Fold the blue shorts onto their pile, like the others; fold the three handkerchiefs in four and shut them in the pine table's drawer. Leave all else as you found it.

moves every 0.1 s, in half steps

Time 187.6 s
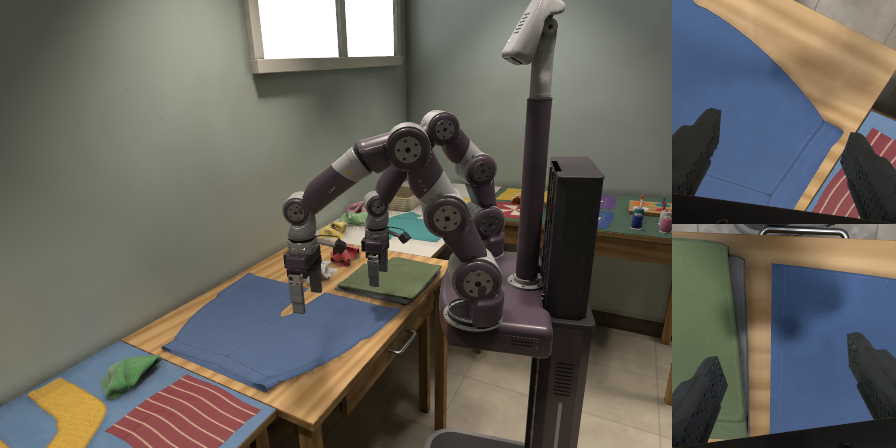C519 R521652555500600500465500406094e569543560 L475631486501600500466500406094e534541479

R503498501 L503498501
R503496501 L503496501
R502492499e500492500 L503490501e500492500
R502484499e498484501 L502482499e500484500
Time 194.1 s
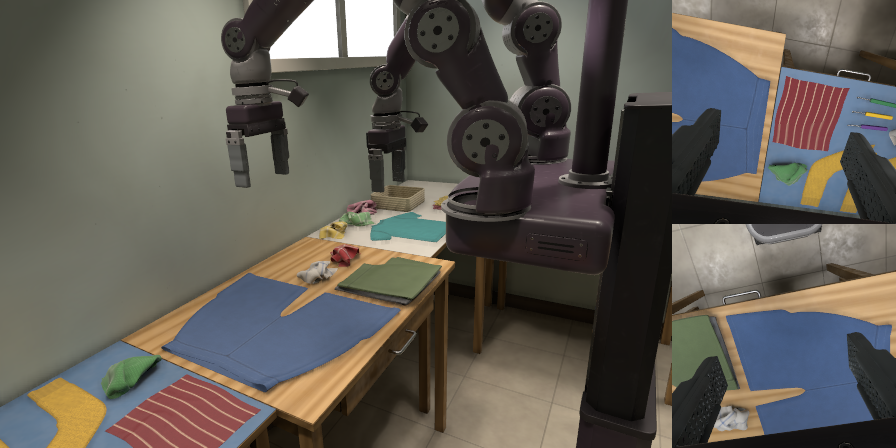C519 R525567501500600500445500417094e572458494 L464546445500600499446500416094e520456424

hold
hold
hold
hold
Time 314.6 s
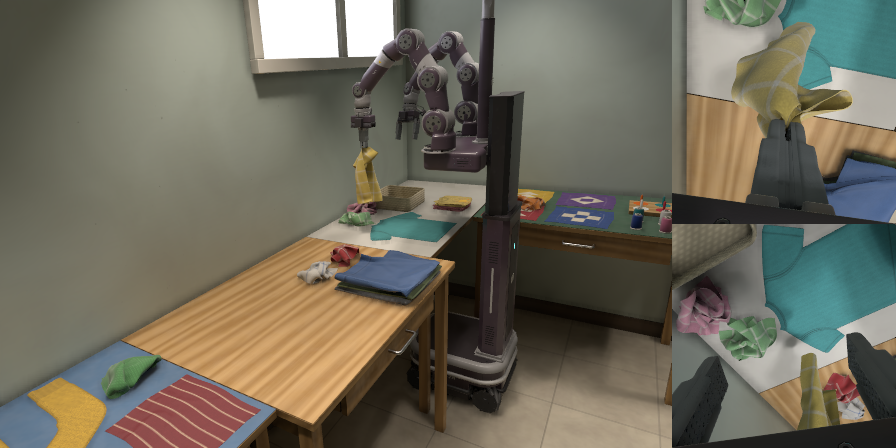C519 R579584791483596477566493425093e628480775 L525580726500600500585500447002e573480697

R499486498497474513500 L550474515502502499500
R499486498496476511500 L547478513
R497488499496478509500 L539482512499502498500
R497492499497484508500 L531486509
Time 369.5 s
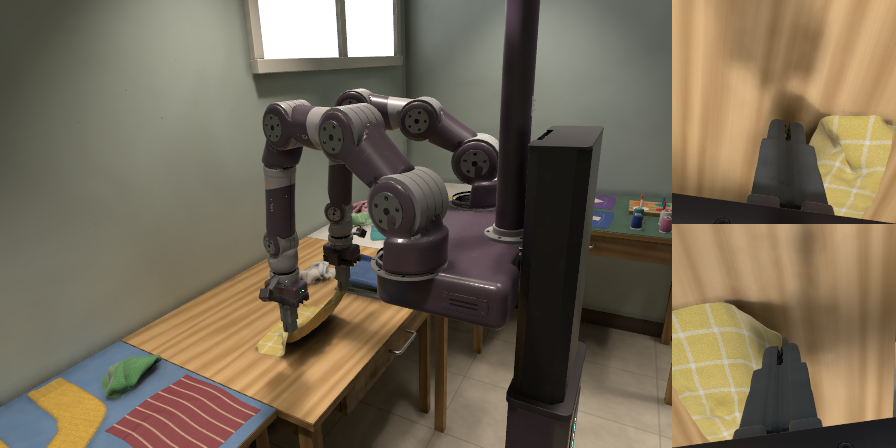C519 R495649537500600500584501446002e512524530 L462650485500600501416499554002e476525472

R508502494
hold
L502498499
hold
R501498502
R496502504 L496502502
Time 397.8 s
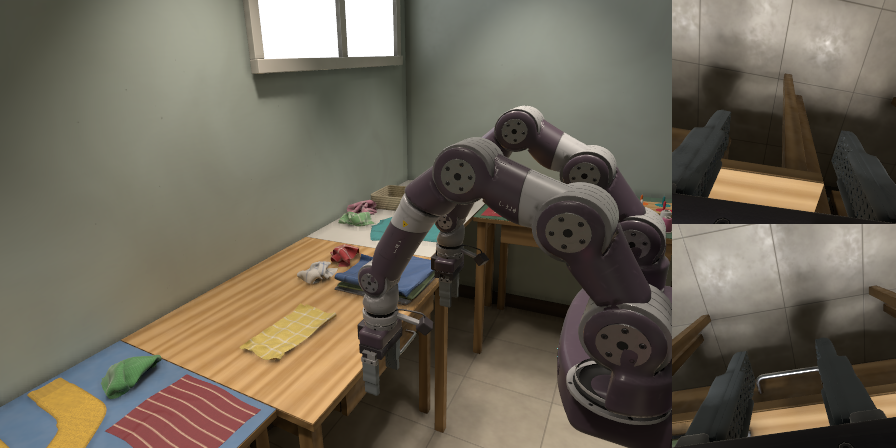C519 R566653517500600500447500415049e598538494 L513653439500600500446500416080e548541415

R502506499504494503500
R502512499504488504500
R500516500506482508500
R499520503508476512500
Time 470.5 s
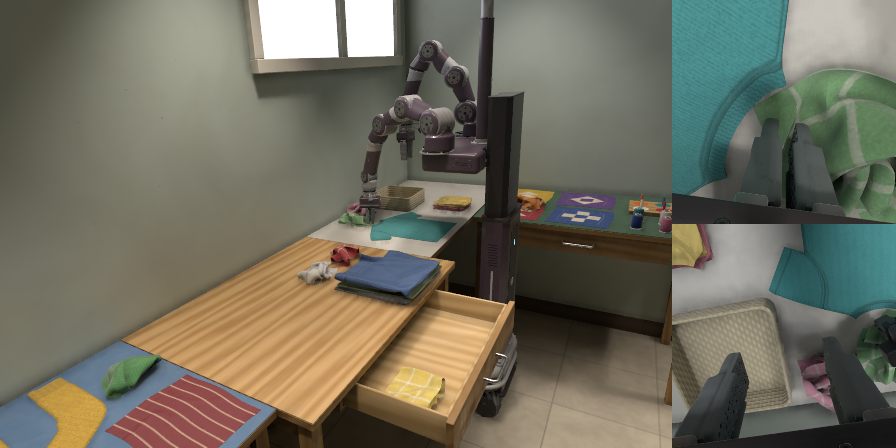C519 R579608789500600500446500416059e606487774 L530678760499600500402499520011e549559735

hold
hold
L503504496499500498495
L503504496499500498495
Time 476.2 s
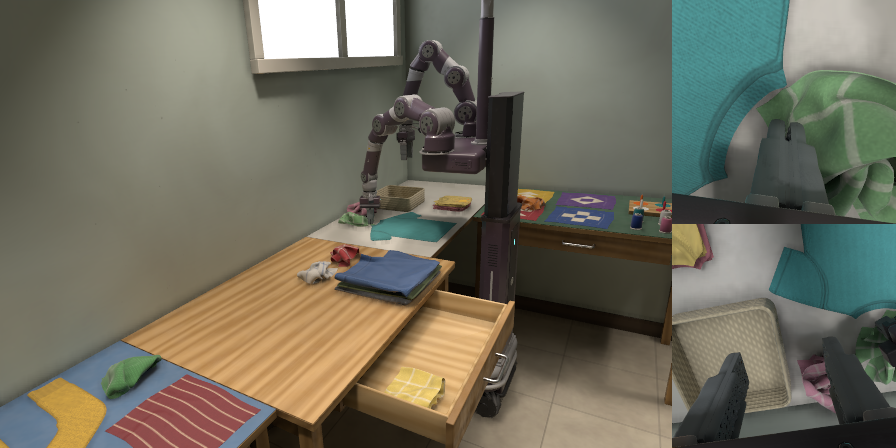C519 R579608789500600500446500416059e606487774 L530678760500600500402500520002e549558735

L499480498
L496464500500500500495
L496450500
L496442500500502500500
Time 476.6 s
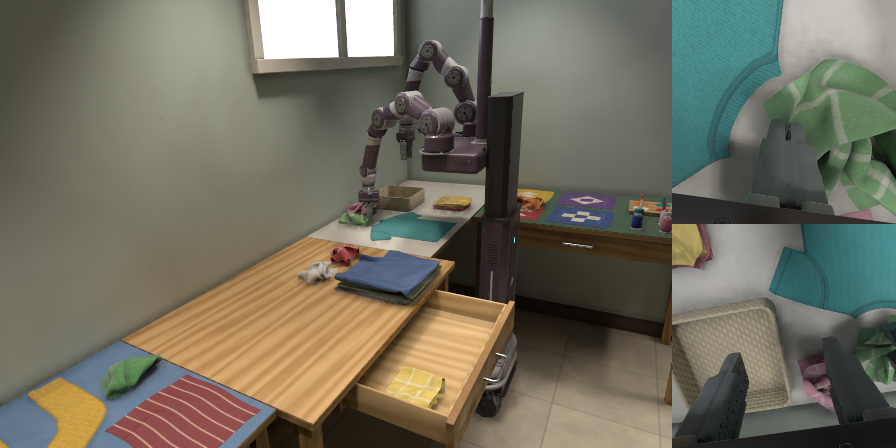C519 R579608789500600500446500416059e606487774 L529670760499600500402499520002e549552735

L494440501
L491436500499506498500
L489432501499510498500
L488428504500510500500
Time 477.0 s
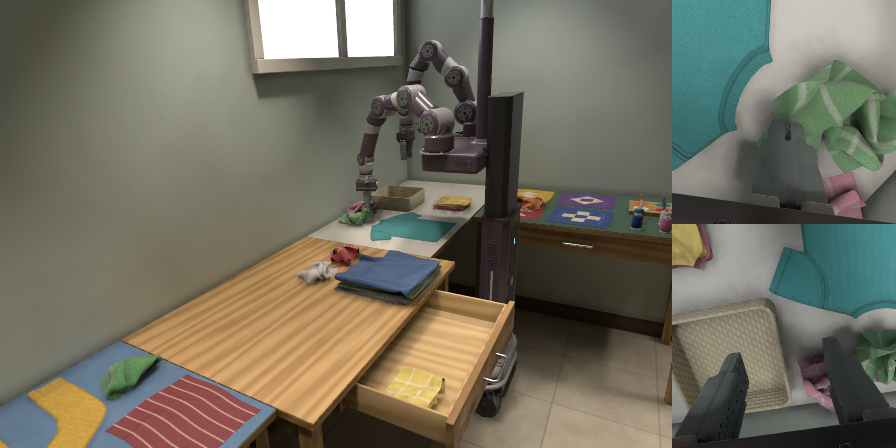C519 R579608789500600500446500416059e606487774 L527657760500600500403500524002e549540733

L488426504500510500500
L489424501499510498500
L487422500497510499500
L487420500498510501500
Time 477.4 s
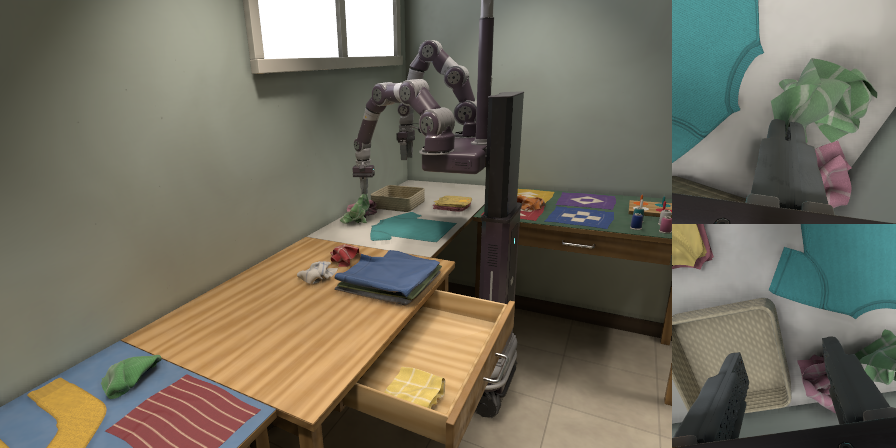C519 R579608789500600500446500416059e606487774 L524641761500600500405500532002e550527729

L489418501500510500500
L490418498500510500500
L492418497499510498500
L495418494499512498500
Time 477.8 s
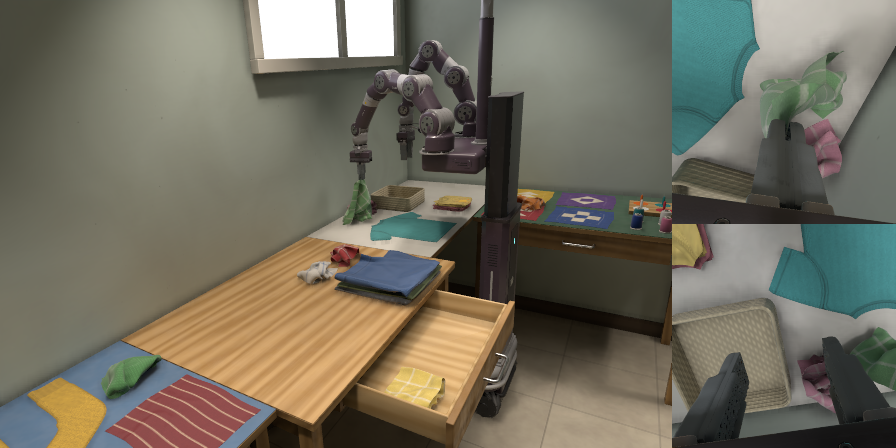C519 R579608789500600500446500416059e606487774 L522621761500600501408500539002e552515725

L498418492498514501500
L501416488498518501500
L504416485499520498500
L506416481499520498500
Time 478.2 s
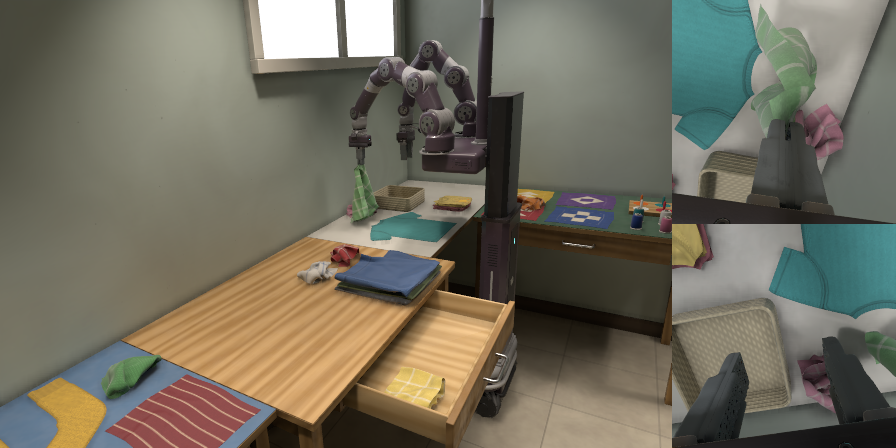C519 R579608789500600500446500416059e606487774 L522603758500600501414499551002e556503718

L510414479500520500500
L513412476500520500500
L516414474497518499500
L514422475497518499500
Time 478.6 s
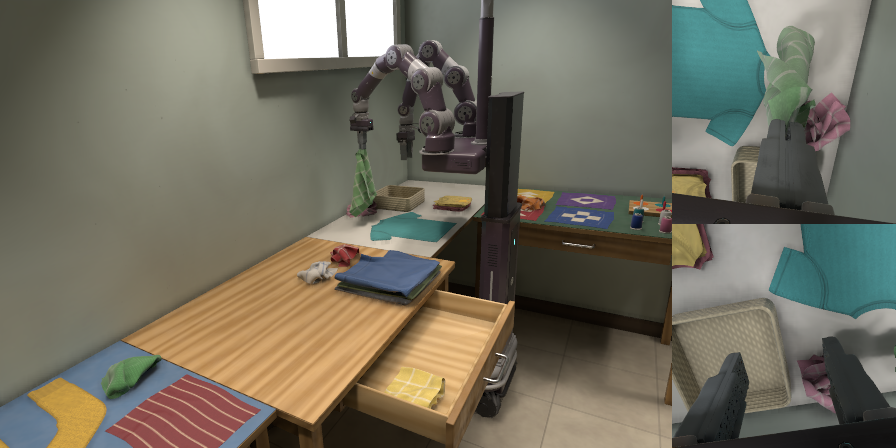C519 R579608789500600500446500416059e606487774 L524587754499600501421499561002e563492709

L513432478499516498500
Re502500499 L511446481499512498500e513464482
L509462487498508501500
L505482493
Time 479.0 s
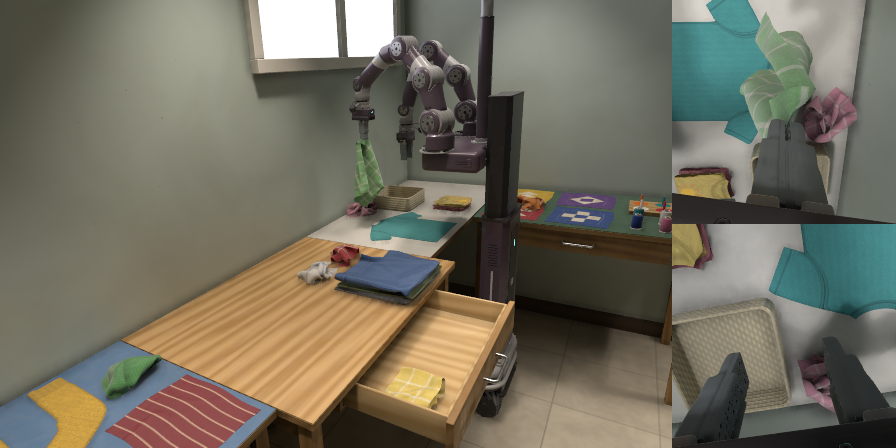C519 R579608789500600500446500416059e606487774 L526575750500600500427499568002e567485704

L503494496500502500500
hold
hold
hold
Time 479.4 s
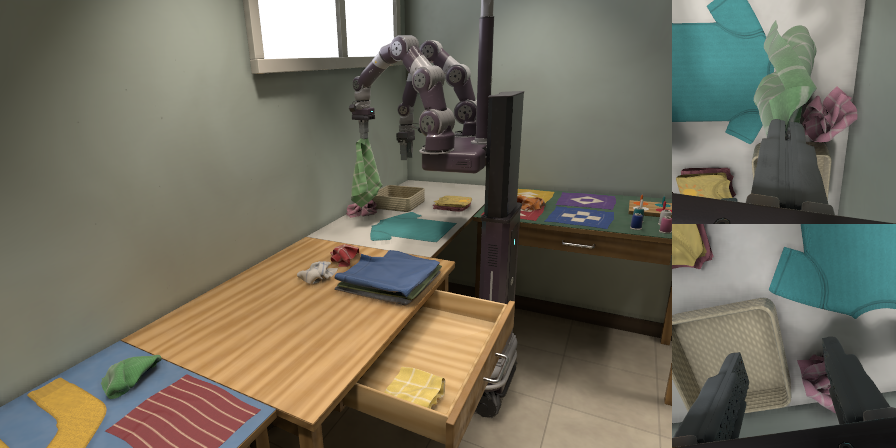C519 R579608789500600500446500416059e606487774 L526575750500600500428500569002e567485704

hold
hold
hold
hold
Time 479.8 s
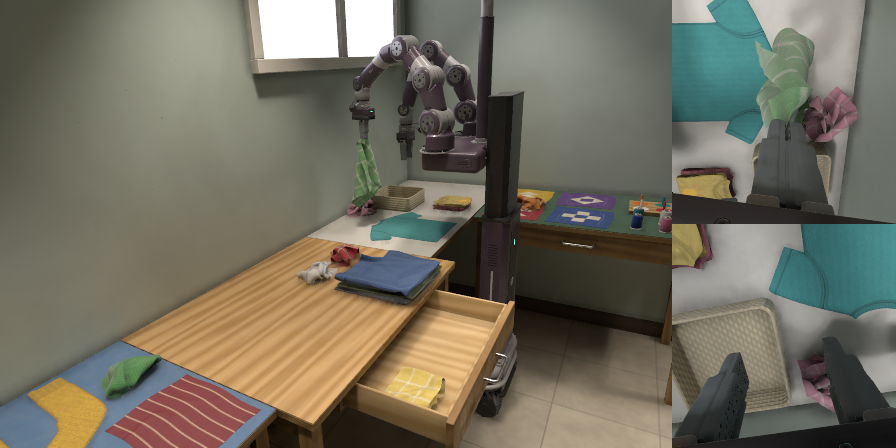C519 R579608789500600500446500416059e606487774 L526575750500600500428500569002e567485704

hold
hold
hold
hold
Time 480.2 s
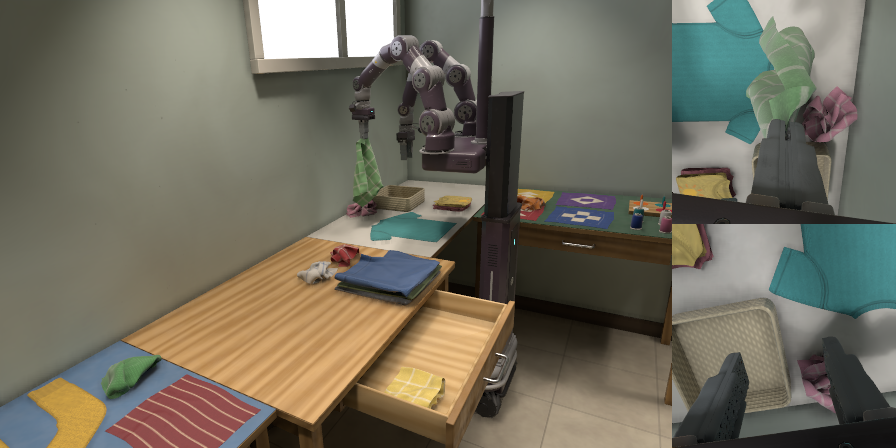C519 R579608789500600500446500416059e606487774 L526575750500600500428500569002e567485704

hold
hold
hold
hold
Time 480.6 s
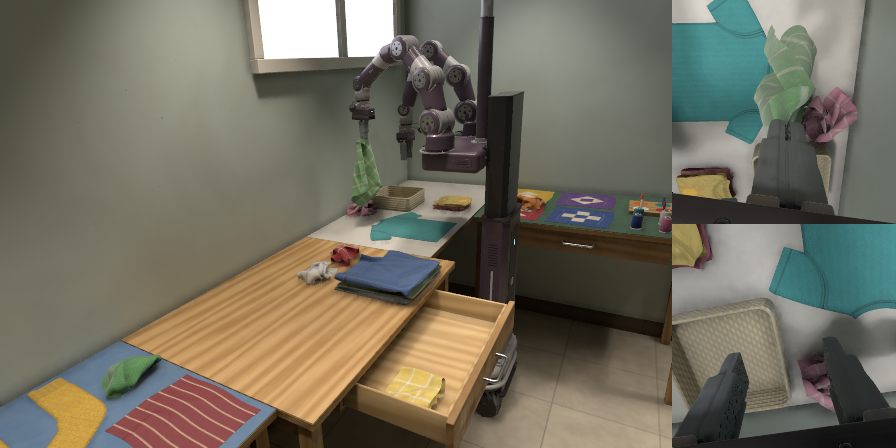C519 R579608789500600500446500416059e606487774 L526575750500600500428500569002e567485704

hold
hold
hold
hold
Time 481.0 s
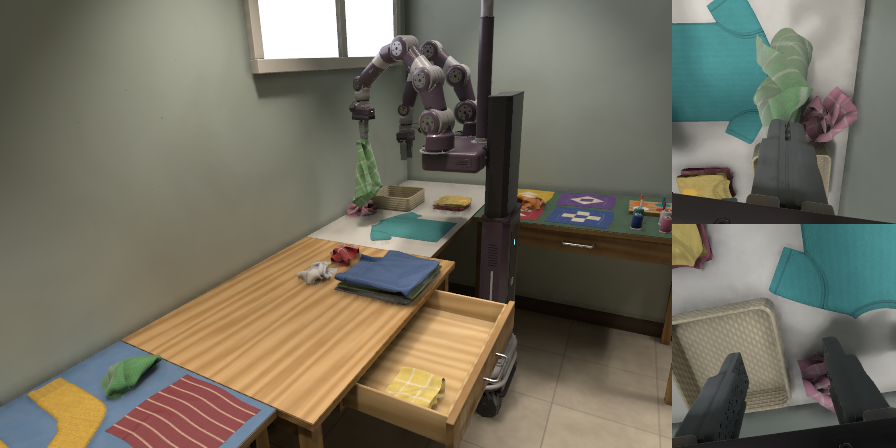C519 R579608789500600500446500416059e606487774 L526575750500600500428500569002e567485704

hold
hold
hold
hold
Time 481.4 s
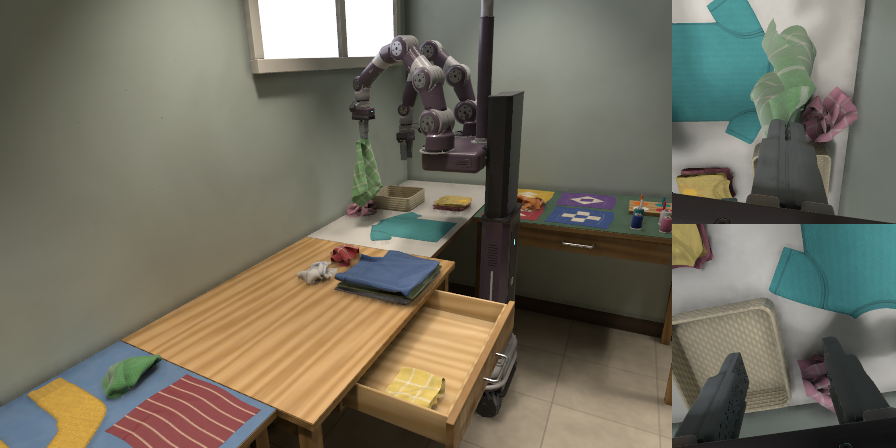C519 R579608789500600500446500416059e606487774 L526575750500600500428500569002e567485704

hold
hold
hold
hold
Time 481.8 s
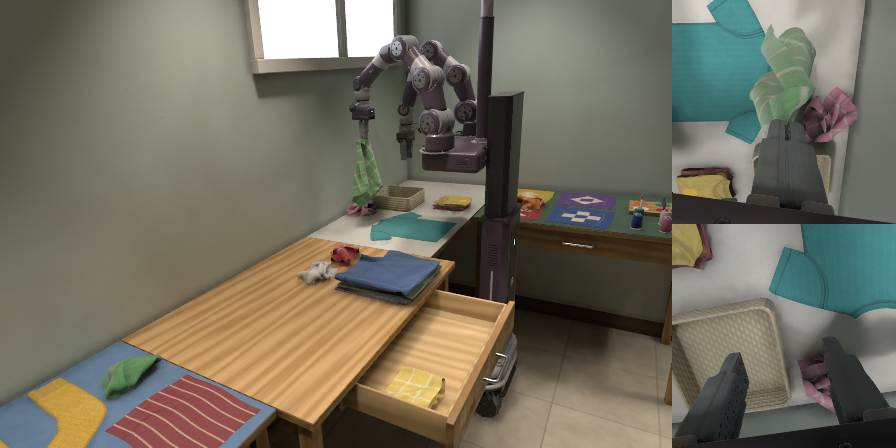C519 R579608789500600500446500416059e606487774 L526575750500600500428500569002e567485704

hold
hold
hold
hold
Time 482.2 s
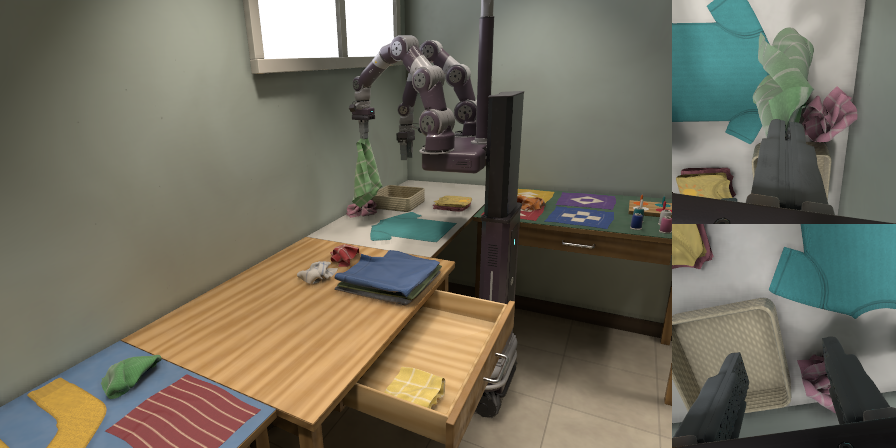C519 R579608789500600500446500416059e606487774 L526575750500600500428500569002e567485704

hold
hold
hold
hold
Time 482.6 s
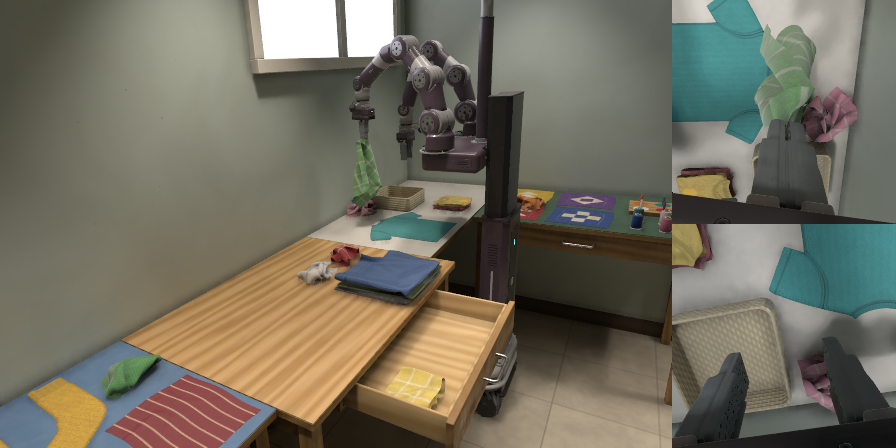C519 R579608789500600500446500416059e606487774 L526575750500600500428500569002e567485704

hold
hold
B495500500
B485499500
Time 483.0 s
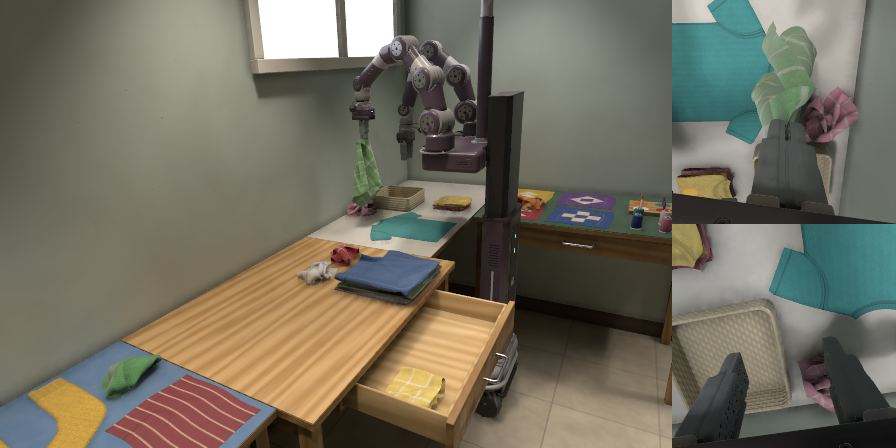C519 R579608789501600500446500416059e607487773 L526575750500600500428500569002e568485703

B474499499
B464499499
B455499499
B448498499
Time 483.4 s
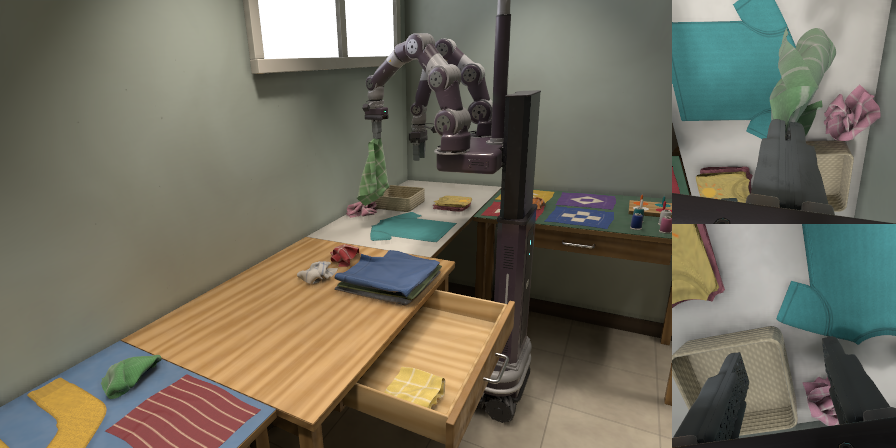C519 R595607779500600500445500416059e620487765 L543575741500600500428500569002e581484695

B442498499
R498500501 B437498499
B434498498
B433497498
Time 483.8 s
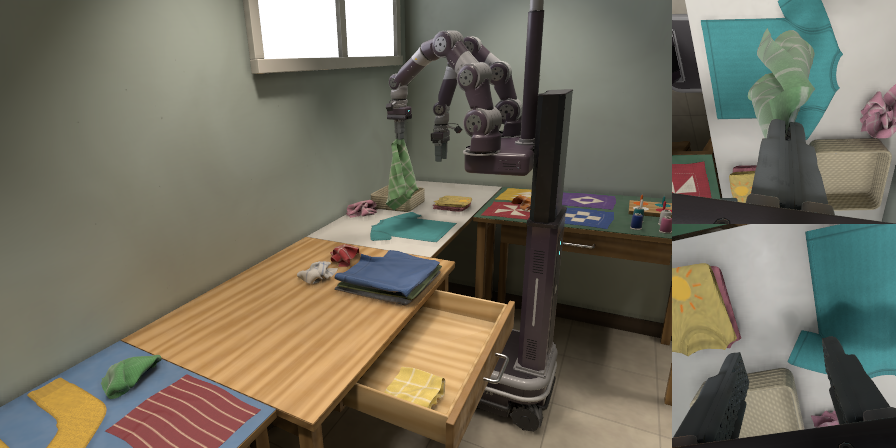C519 R619608765500600500445500417059e643487752 L566575727500600500428500570002e604485682

B434497499
B436498499
B441498499
B447498499
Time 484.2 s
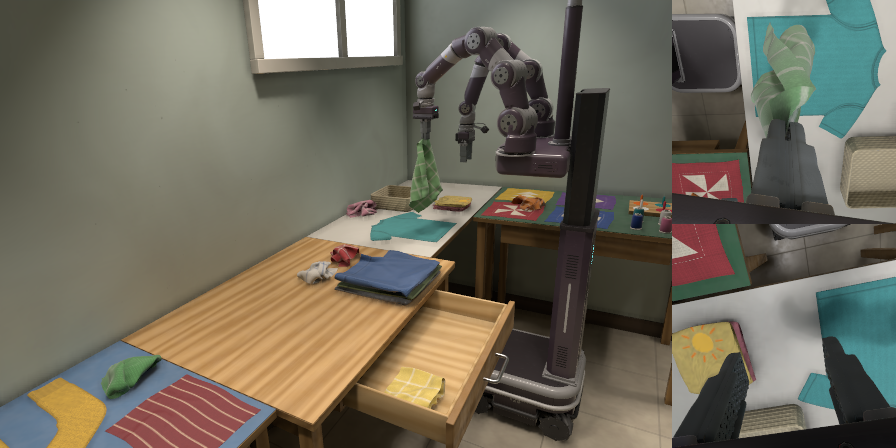C519 R643607751500600500445500417059e667488738 L590575713499600500428499570002e627485668

B454498499
B462499499
B472499499
B482499499
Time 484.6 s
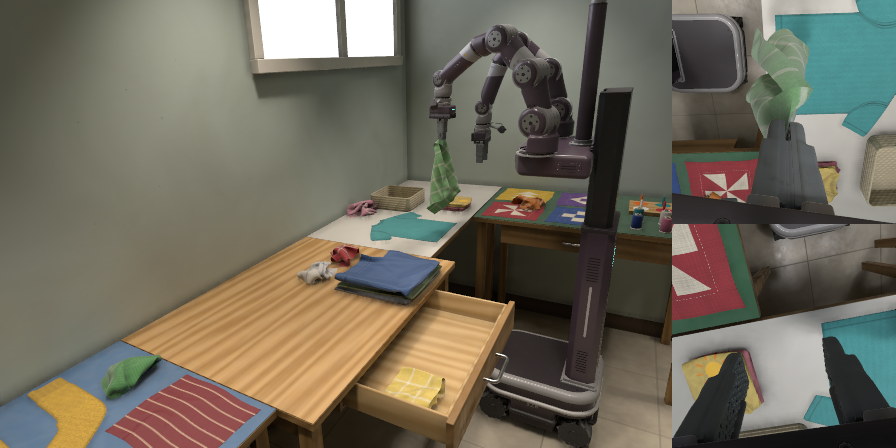C519 R656607744500600500445500417059e682488729 L603574706499600500429499570002e642485660

L495502503499500498500
B499503500
B501508500
B501513500
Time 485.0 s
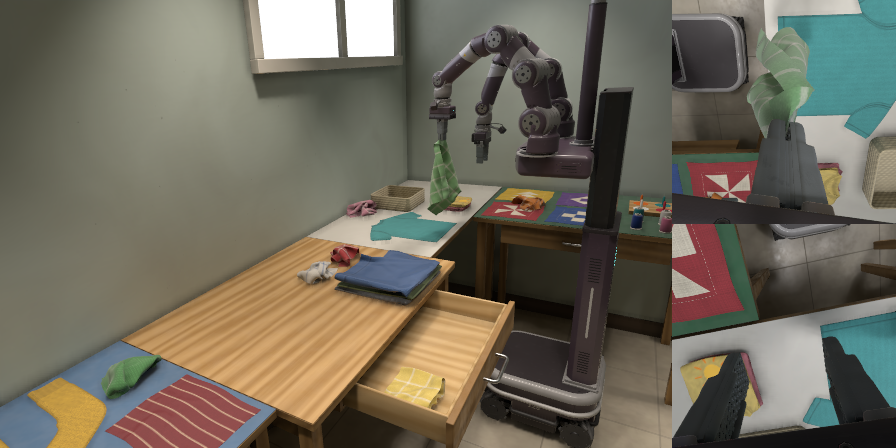C519 R655608742500600499444500417059e683488727 L602575705500600500429500570002e642485658

B501517500
B500522500
B500527500
B500532500
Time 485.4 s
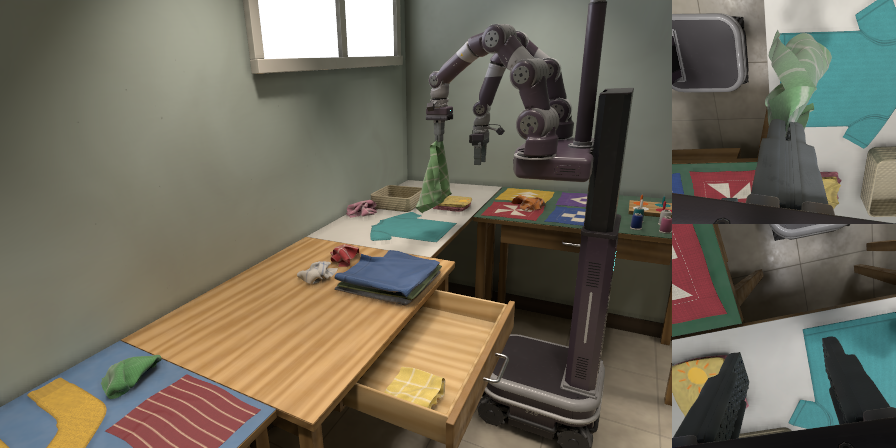C519 R651608734500600500444500417059e678487719 L598575696500600500429500570002e637485650

B500537500
B501541500
B501545500
B500550500
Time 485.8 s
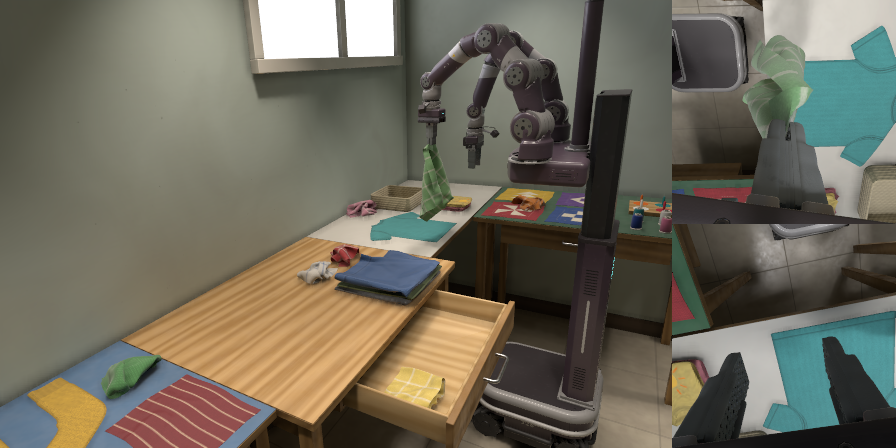C519 R639608718500600500444500417059e667488704 L586575680500600500429500570002e627485635

B500554500
B501556500
B501559500
B501563500
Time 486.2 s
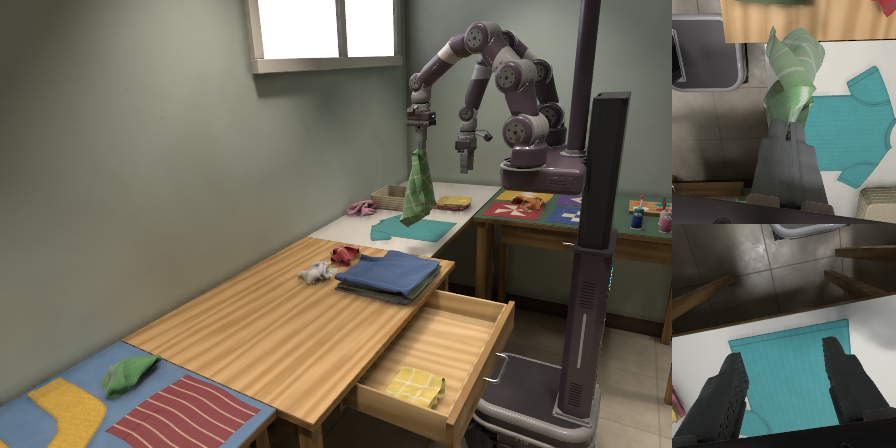C519 R625608697500600500444500417059e654488684 L572575659500600500429500570002e613485615

B500566500
B500568500
B501569500
B501571500
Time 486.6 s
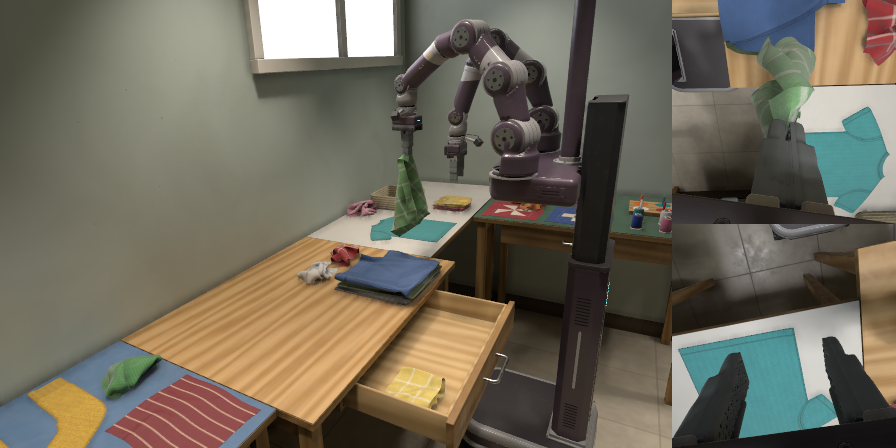C519 R608608672500600500444500417059e637487660 L555575634500600500429500570002e597485590

B501572500
B501573500
B501574500
B501574500
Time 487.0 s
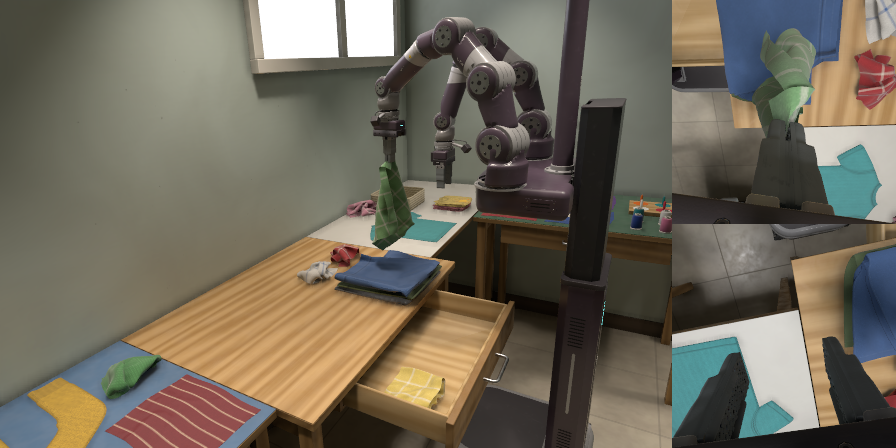C519 R590608645500600500444500417059e619488633 L537575607500600500429500570002e579485564

B501574500
B500574500
L502498499 B500573500
B501571500
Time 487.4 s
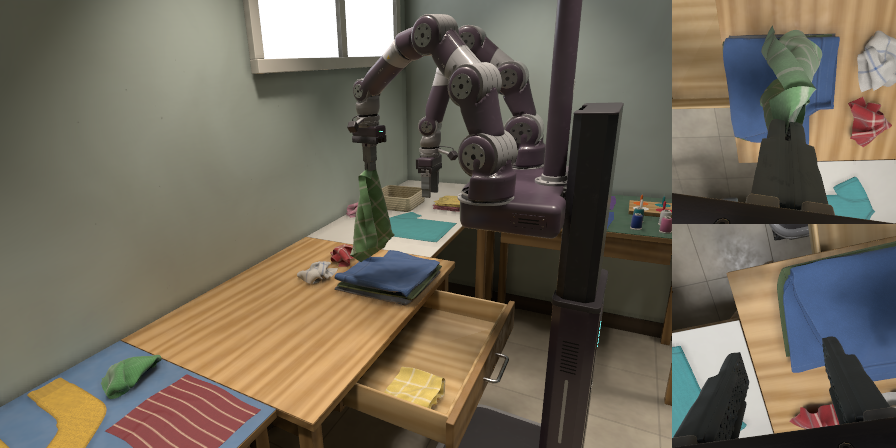C519 R572608618500600500444500417059e601488606 L518575580500600500429500570002e561485537

B501569500
B501568500
B501566500
B501563500
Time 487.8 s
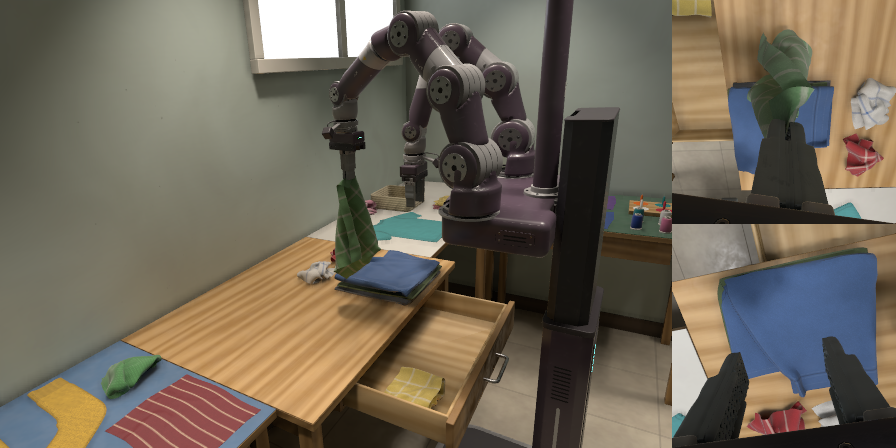C519 R555608594500600500444500417059e584488581 L502575556500600500429500570002e544485512

B500560500
B500557500
B501553500
B501549500
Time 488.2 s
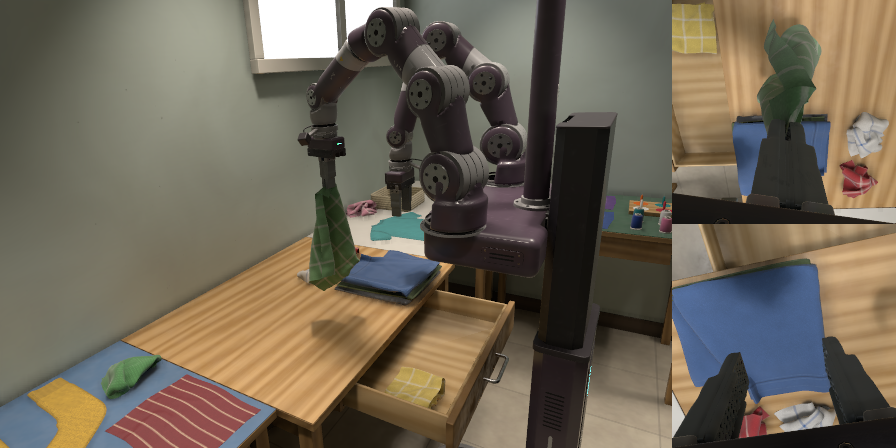C519 R543608576500600500444500417059e570487561 L490575538500600500429500570002e529485491

B500546500
B500542500
B501537500
B501532500
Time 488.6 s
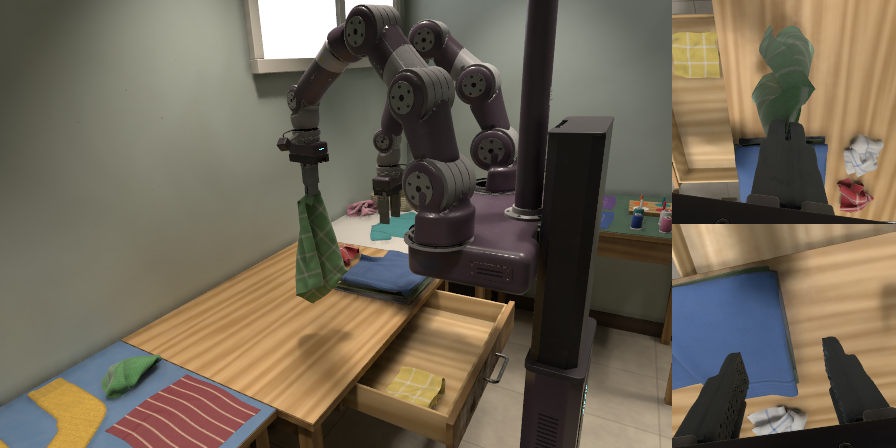C519 R532608560500600500444500417059e559487545 L479575522500600500429500570002e519485476

B500528500
B500523500
B500518500
B500513500
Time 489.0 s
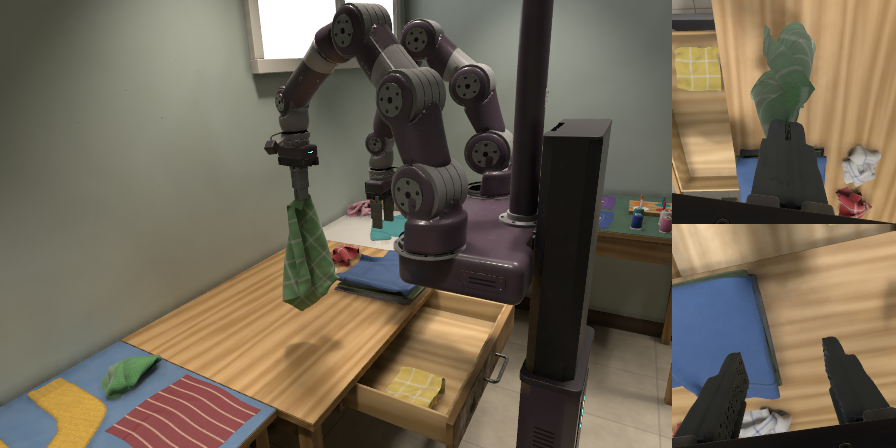C519 R526608551500600500444500417059e553487537 L473575513500600500429500570002e513485467

B500508500
hold
hold
hold
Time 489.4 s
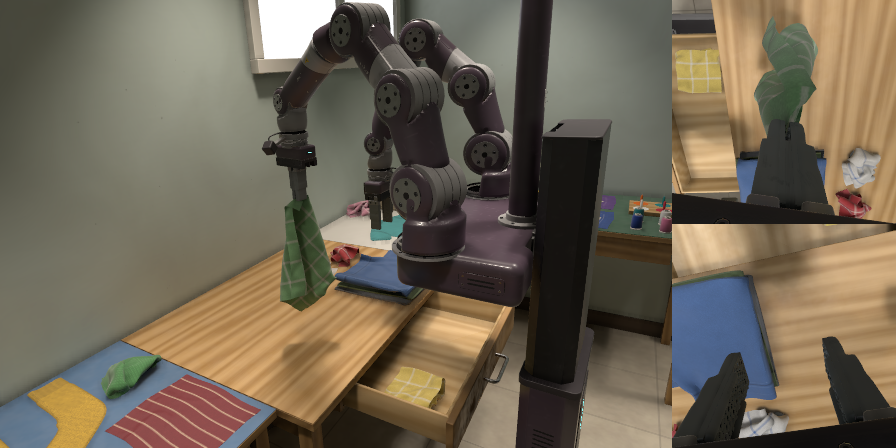C519 R525608550500600500444500417059e552488535 L472575512500600500429500570002e512485466

hold
hold
hold
hold
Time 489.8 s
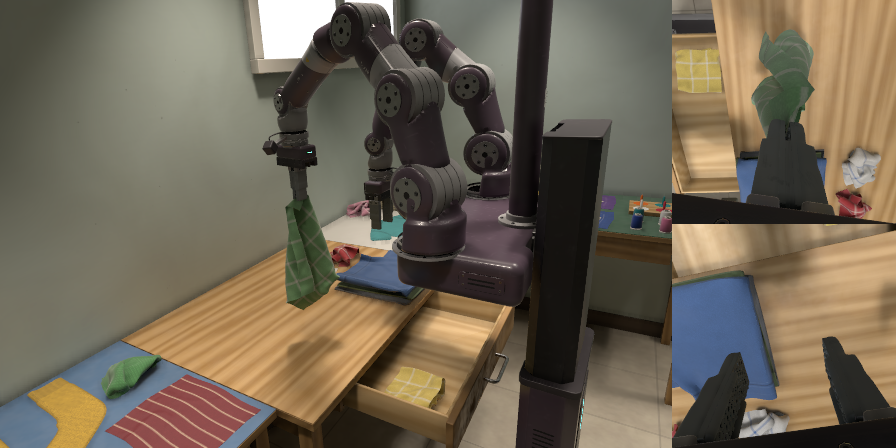C519 R525608550500600500444500417059e552488535 L472575512500600500429500570002e512485466

hold
hold
hold
hold
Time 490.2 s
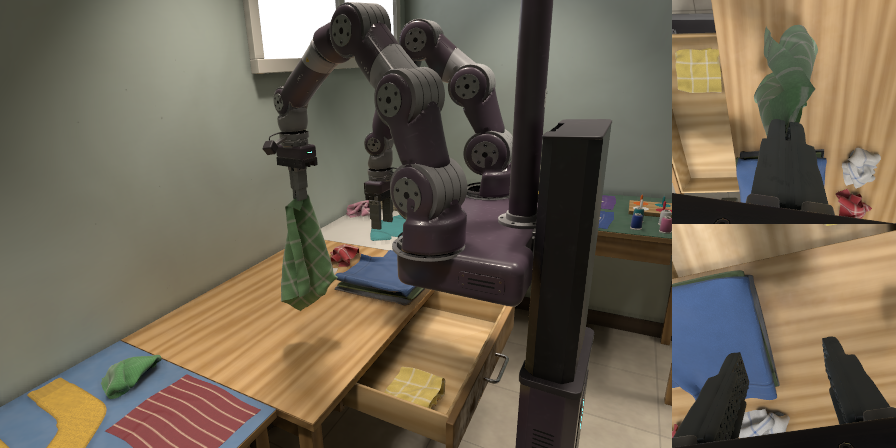C519 R525608550500600500444500417059e552488535 L472575512500600500429500570002e512485466

hold
hold
hold
hold
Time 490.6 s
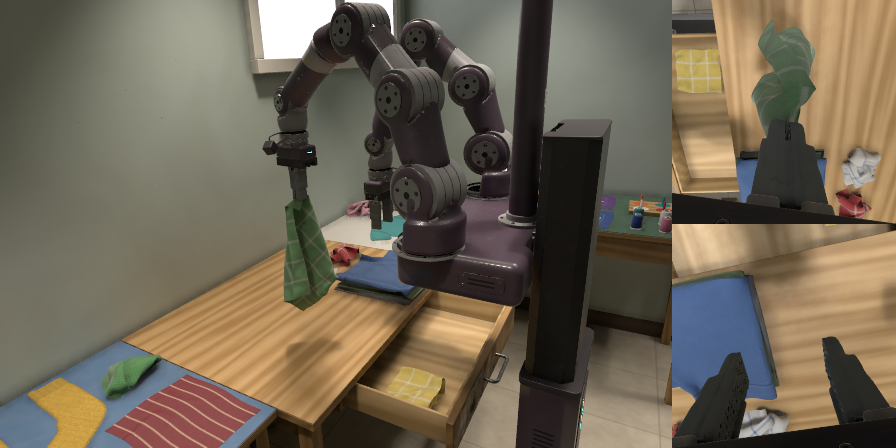C519 R525608550500600500444500417059e552488535 L472575512500600500429500570002e512485466

hold
hold
hold
hold
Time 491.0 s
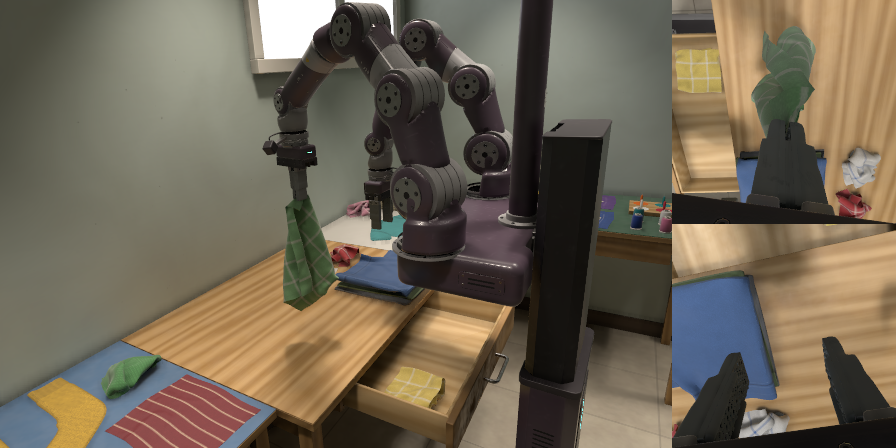C519 R525608550500600500444500417059e552488535 L472575512500600500429500570002e512485466

hold
hold
hold
hold
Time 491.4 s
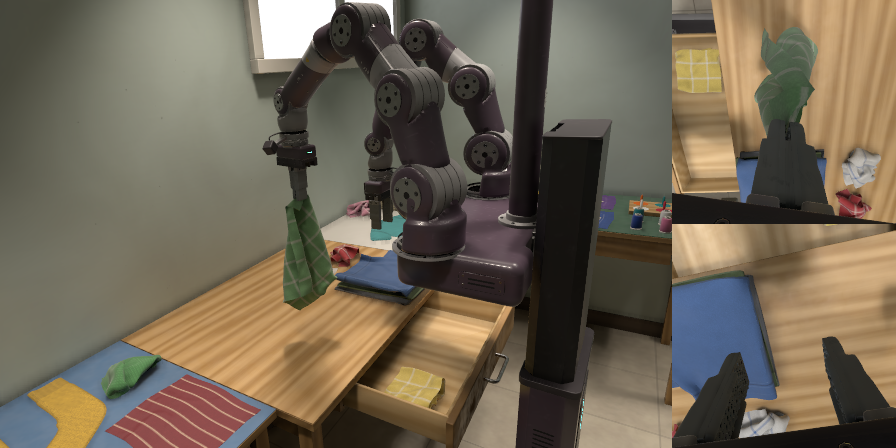C519 R525608550500600500444500417059e552488535 L472575512500600500429500570002e512485466

hold
hold
hold
hold
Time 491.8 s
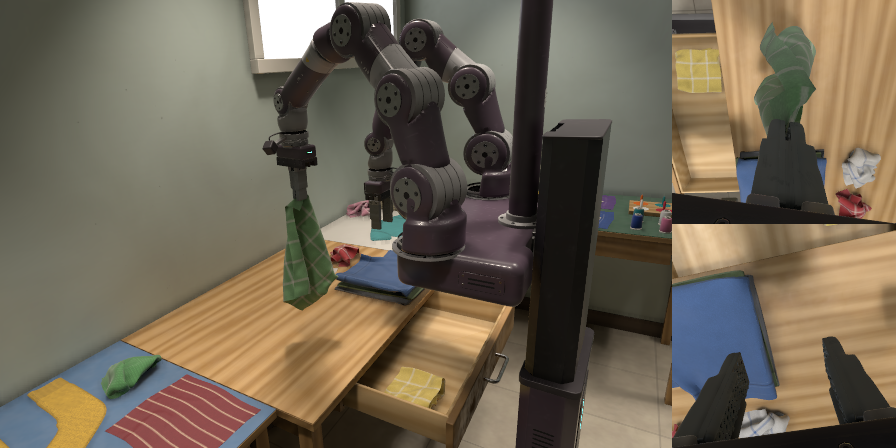C519 R525608550500600500444500417059e552488535 L472575512500600500429500570002e512485466

hold
hold
hold
hold
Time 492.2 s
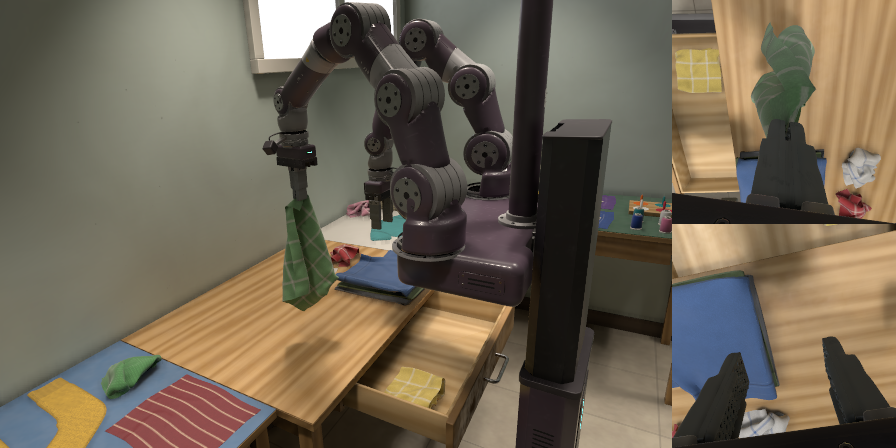C519 R525608550500600500444500417059e552488535 L472575512500600500429500570002e512485466

hold
hold
hold
hold
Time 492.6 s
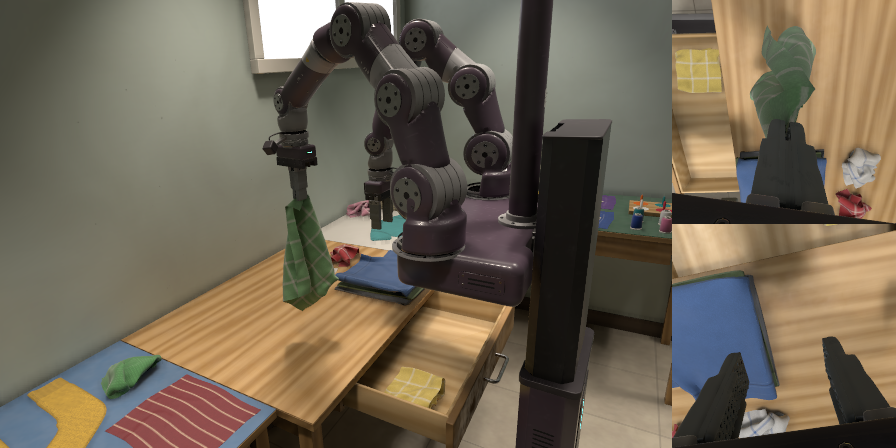C519 R525608550500600500444500417059e552488535 L472575512500600500429500570002e512485466

hold
hold
hold
hold
